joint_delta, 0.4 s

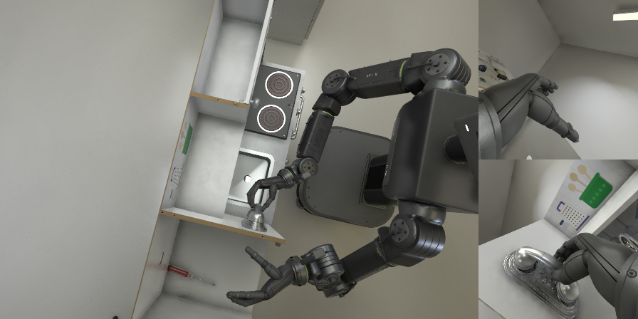R joints 39 4 -81 92 114 40 12, 449 235 211, 16 97 19, 98 -18 10, 18, tips 12 24 104, 18 55 105, 4 55 105, -11 52 102, -23 52 92. L joints 17 35 19 144 0 -69 102, 471 378 479, 98 -18 4, -16 -93 -33, 81, tips 13 10 103, 18 -89 104, 3 -89 105, -11 -90 102, -24 -88 86. Torso joints 542. Camera 516 221 1211, 2 -11 -99, -97 -23 1

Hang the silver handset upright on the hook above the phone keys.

R501487500487499499500485t500517495i499490497m499495498r500497499 L499500502499501502500500
